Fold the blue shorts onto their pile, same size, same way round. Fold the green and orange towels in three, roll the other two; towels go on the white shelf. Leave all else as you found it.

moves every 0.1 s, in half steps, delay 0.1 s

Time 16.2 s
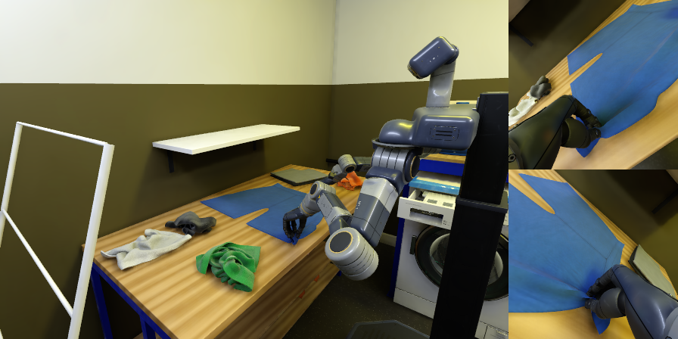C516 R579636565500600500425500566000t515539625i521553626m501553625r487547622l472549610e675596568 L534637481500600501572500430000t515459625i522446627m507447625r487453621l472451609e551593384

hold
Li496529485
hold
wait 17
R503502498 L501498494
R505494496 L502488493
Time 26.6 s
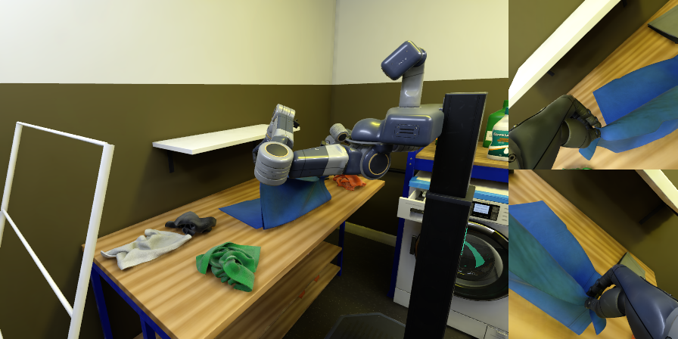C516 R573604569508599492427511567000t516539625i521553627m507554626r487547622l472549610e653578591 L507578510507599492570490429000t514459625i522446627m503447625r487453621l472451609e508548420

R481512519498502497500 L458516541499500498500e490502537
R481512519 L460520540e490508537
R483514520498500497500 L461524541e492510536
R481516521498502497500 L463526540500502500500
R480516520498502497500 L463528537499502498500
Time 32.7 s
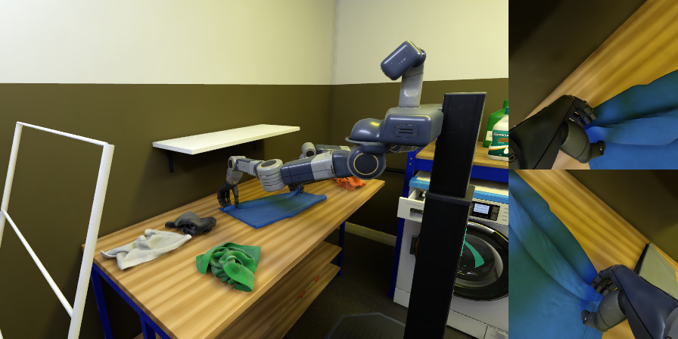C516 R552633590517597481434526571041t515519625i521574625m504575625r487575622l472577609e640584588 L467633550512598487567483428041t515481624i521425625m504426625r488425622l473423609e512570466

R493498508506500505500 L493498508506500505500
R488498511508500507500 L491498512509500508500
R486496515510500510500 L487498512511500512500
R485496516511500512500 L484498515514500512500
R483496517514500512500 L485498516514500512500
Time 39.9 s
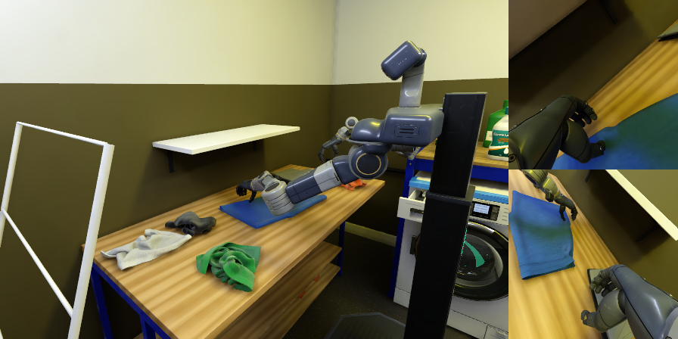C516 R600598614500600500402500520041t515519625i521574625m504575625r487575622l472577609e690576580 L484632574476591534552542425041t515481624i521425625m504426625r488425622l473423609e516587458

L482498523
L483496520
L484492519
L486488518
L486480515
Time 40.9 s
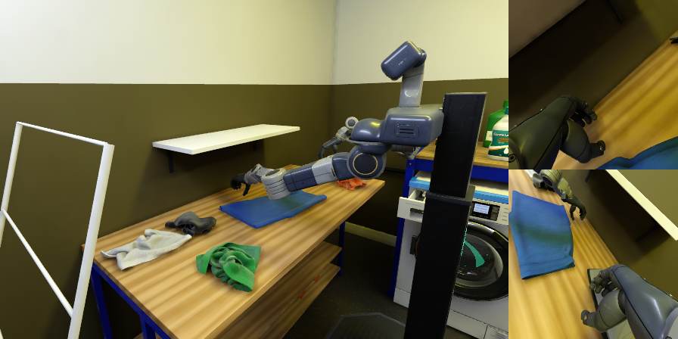C516 R600598614500600500402500520041t515519625i521574625m504575625r487575622l472577609e690576580 L477626583476591534552542425040t515481624i521425625m504426625r488425622l473423609e516579469

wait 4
L499500496
hold
hold
hold
R502496499500496500500t500492500i500508500m500508500r500508500l501506500 L512492496499504498500t500505500i500495500m500495500r500495500l500495500
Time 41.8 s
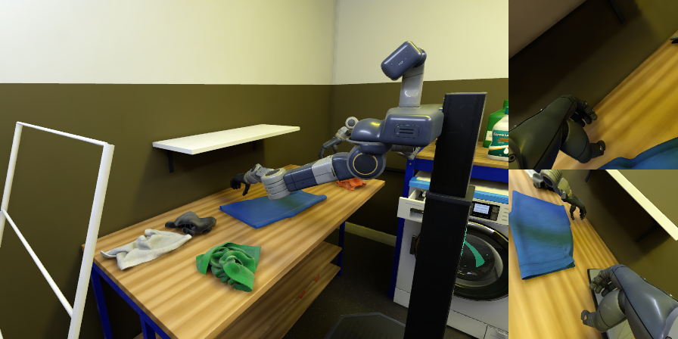C516 R600598614500600500402500520041t515519625i521574625m504575625r487575622l472577609e690576580 L477626583476591534552542425040t515481624i521425625m504426625r488425622l473423609e516579469

R504496502500492500500t500490500i500510500m500510500r500510500l500510500 L525486494496510498500e490480493
R507494502502490499500 L537480493495514496500e486472491
R507492502500488500500 L547478493493518498500e486470488
R508492504500486500500l500501500 L554476492492520496500e486466491
R508494507500484500500 L558476492491522494500e487462492
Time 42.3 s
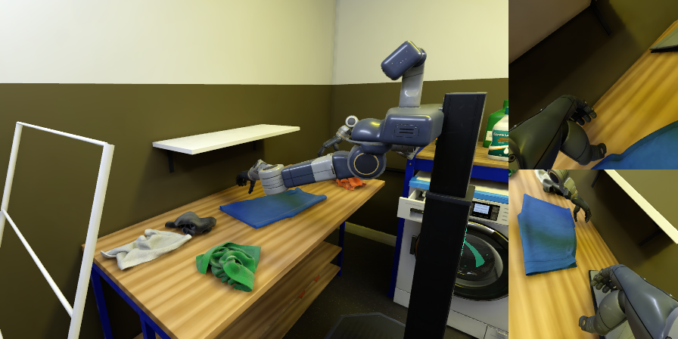C516 R601596616500600500400500509060t515509625i521584625m504585625r487584622l472587609e689575581 L487622582483593532542536417050t515485624i521421625m504421625r487420622l473419609e512572465

R508494507500484500500 L560478493491522494500
R506492505500484500500 L559480496489522496500
R505494504500484500500 L559486499489524496500
R505494504500484500500 L559490499492524496500
R505494504502486499500 L560494500493524498500
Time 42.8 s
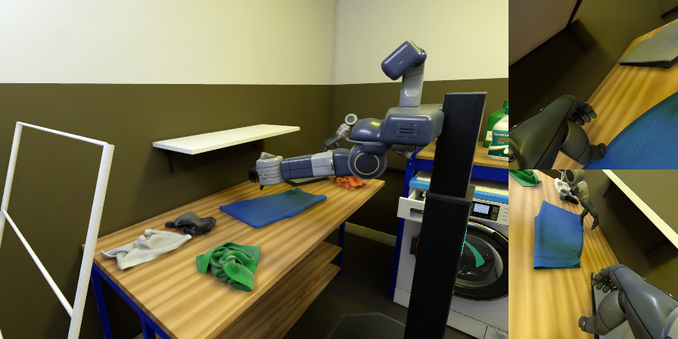C516 R603595618500600499400500494060t515509625i521584625m504585625r487584622l472587609e687574582 L504618581493596526523527406050t515486624i521421625m504421625r487420622l473419609e510566465

R505494504502488499500 L561496502492526499500
R502494503500488500500 L562498504493528500500
R502494503500488500500 L562498504493528500500e507496522
R502494503500488500500 L564498505493528500500e509498526
R502494503500486500500 L563496508493528500500e512502526
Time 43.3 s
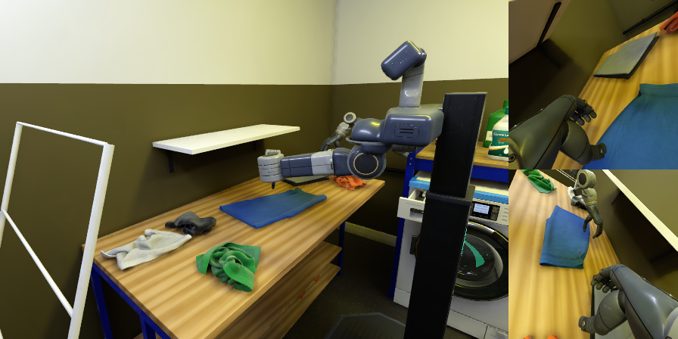C516 R604594620500600500402500482060t515509625i521584625m504585625r487584622l472587609e684572584 L521617583499598519498519402050t515486624i521421625m504421625r487420622l473419609e512564470

R502494503501486502500 L562498506493528500500e513504528
R502494503500488500500 L562500506493528500500
R501494502500488500500 L562498509494528502500
R500496503500488500500 L562498509494528502500
R501496504500488500500 L560498510493528500500
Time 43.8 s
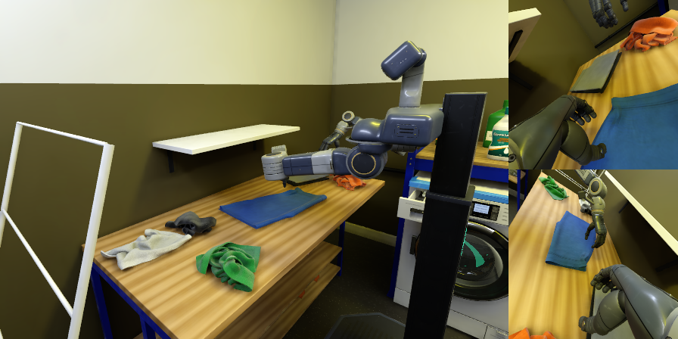C516 R604593621500600500405500470060t515509625i521584625m504585625r487584622l472587609e681571586 L539617586502599512471512405050t515486624i521421625m504421625r487420622l473419609e516566478

R501496504502488499500e489486508 L559498509493528500500
R501496504502488499500 L559498509493528500500
R501496504500488500500 L556500508493526500500
R500498507500486500500 L556506508494526502500
R500498510500484500500 L558512507495526504500e534498542
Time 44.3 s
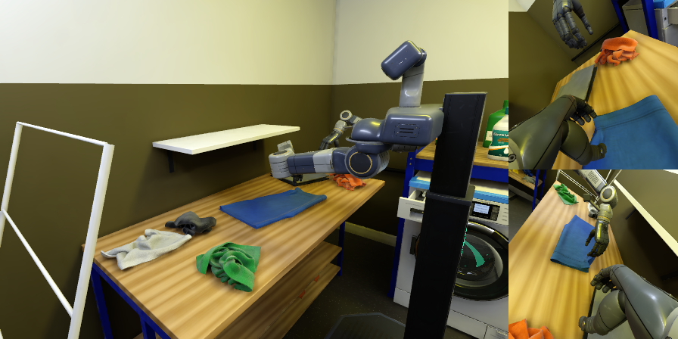C516 R604593624500600500409500458060t515509625i521584625m504585625r487584622l472587609e678568588 L555618589503600504447505415050t515486624i521421625m504421625r487420622l473419609e524567489

R500498510500484500500 L558526507495526504500
R498498511500484500500 L553538508497524502500
R499498508500484500500 L541544505497522502500
R500498503501486502500 L524542502498518504500
R500498500503490500500 L512538499498510501500
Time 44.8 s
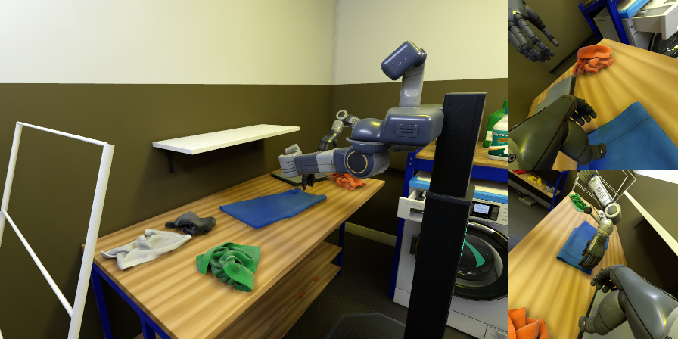C516 R604593627499600500416499445060t515509625i521584625m504585625r487584622l472587609e672566591 L567628591500600500430500429050t515486624i521421625m504421625r487420622l473419609e534571498

R500498497502494499500 L503528498
L500514497
hold
hold
L499498496
hold
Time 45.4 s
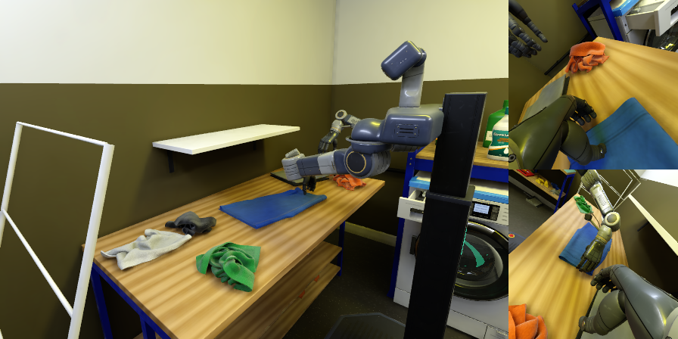C516 R604593627500600500418500443060t515509625i521584625m504585625r487584622l472587609e672565591 L567633591500600500429500430050t515486624i521421625m504421625r487420622l473419609e536573498

L500500497
L500504497
L500508497
L500512497
L502514496
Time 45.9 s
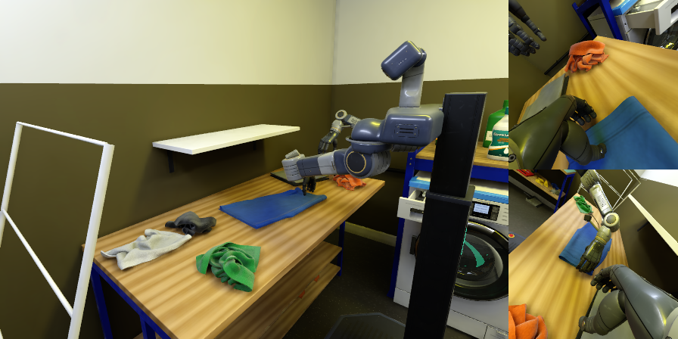C516 R604593627500600500418500443060t515509625i521584625m504585625r487584622l472587609e672565591 L567635591500600500429500429050t515486624i521421625m504421625r487420622l473419609e536574499

L502514496
L500512497
L499510496
L499512496
hold
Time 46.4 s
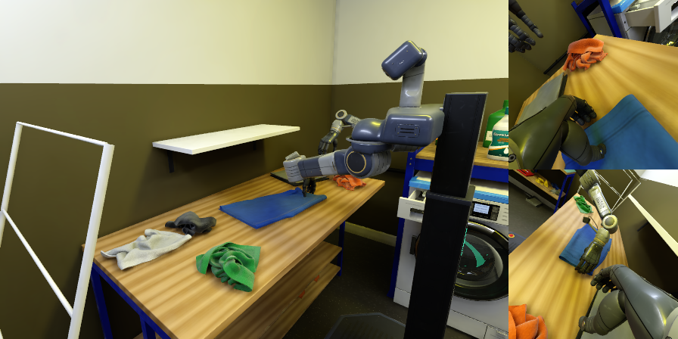C516 R604593627500600500418500443060t515509625i521584625m504585625r487584622l472587609e672565591 L568636591500600500429500429050t515486624i521421625m504421625r487420622l473419609e537575499

hold
L499512496496500505500
L499512496492500509500
L501510494492500506500
Lt501500501
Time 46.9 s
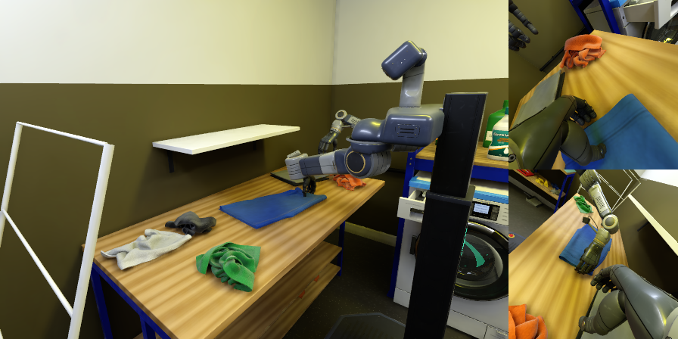C516 R604593627500600500418500443060t515509625i521584625m504585625r487584622l472587609e671565591 L568636591496600495429493429050t515486624i521421625m504421625r487420622l473419609e540573501

hold
hold
L498510494t500495500i500505500m500504500r500505500l500505500
hold
Lm500505500r500505500l500505500
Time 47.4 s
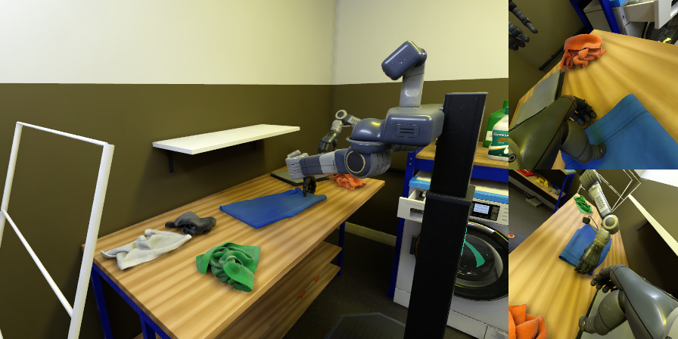C516 R604593627500600500418500443060t515509625i521584625m504585625r487584622l472587609e671565591 L568636591496600495429494429047t515485625i521422625m504424625r487424622l473423609e540573501

Lt500495499i500505500m500504500r500505500l500505500
Li500505500m500504500r500505500l500505500
Lt501495500m500504500r500505500l500505500
Lt501495500i500505500m500504500r500505500l500505500
Li500505500m500504500r500505500l500505500
